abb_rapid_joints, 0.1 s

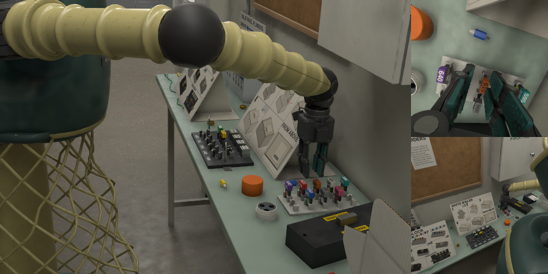R joints 99 28 64 93 97 67 -51, 787 -59 939, 1 1 -100, 92 39 1, 27. Torso joints 745. Camera 741 -1325 1532, -17 91 -38, 98 20 2
MoveAbsJ [98.7,28.0,63.9,93.0,96.9,67.0,-51.4], vmax, fine, tool0;
g_MoveTo 27.3;
Set_torso [745.2];

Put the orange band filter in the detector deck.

MoveAbsJ [97.7,27.1,63.7,89.6,97.6,67.5,-54.0], vmax, fine, tool0;
